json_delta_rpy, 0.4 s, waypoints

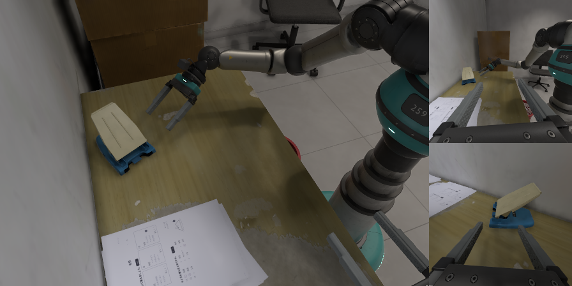R 443 -470 825, 87 17 -46, 18 -98 -1, 80. L 365 92 1007, -22 -97 -8, -97 22 9, 80. Camera 680 124 1475, -38 -51 -77, -82 57 2

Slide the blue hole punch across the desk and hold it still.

{"right": {"position": {"x": 37.1, "y": 4.6, "z": -24.7}}, "left": {"position": {"x": 0.1, "y": -0.1, "z": 0.0}}}
